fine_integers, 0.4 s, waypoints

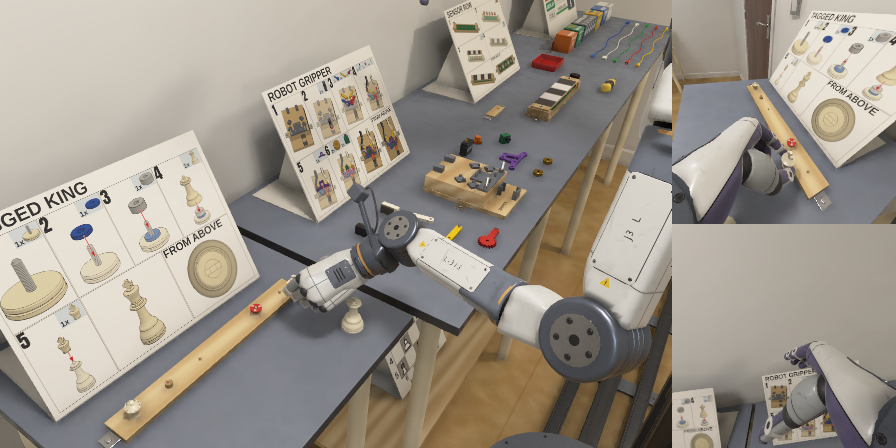R 577 -47 491, 39 65 -66, 91 -39 15, 96, tips 15 -12 123, 21 106 124, 4 106 125, -13 107 122, -28 104 102. L 545 322 60, 68 -14 -72, -19 -98 0, 3, tips 15 -34 124, 16 -61 125, 7 -44 64, -10 -41 57, -22 -41 52. Camera 81 928 719, 44 -69 -57, -83 -56 3
57682,-4672,49073,-21156,-14931,-10785,9600,1493,-1202,12307,2112,10563,12425,394,10632,12533,-1255,10667,12163,-2813,10435,10223,54531,32156,6026,28331,-2767,11388,291,1509,-3441,12359,1553,-6066,12489,655,-4398,6408,-956,-4122,5690,-2153,-4077,5154

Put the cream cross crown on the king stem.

57600,-4611,49098,-21166,-14937,-10790,9600,1492,-1200,12307,2113,10562,12425,393,10631,12533,-1256,10666,12164,-2814,10435,10224,47730,31401,8628,27424,-4992,11061,28,1685,-4922,11788,1788,-4573,11981,656,-4470,6234,-1037,-4291,5592,-2163,-4194,5115
